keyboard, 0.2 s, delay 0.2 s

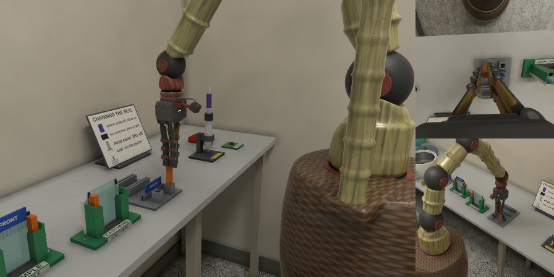R -101 345 977, 0 100 0, -45 0 -89, 14. Camera 1266, 0 28 96, 100 -1 0

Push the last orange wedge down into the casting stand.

> x7
